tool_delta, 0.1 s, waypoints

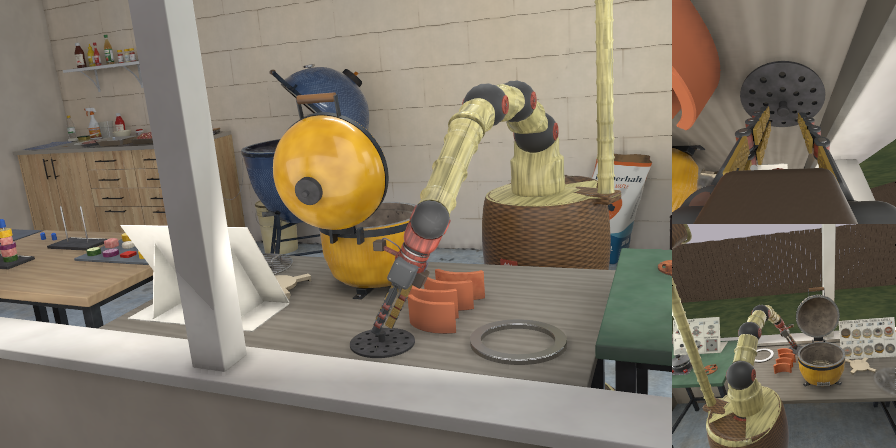R 41 614 1453, -43 88 20, -43 0 -90, 46. Base. Camera 671, -3 25 97, 99 11 0

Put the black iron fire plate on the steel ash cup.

R496499498501526501500 B500501500
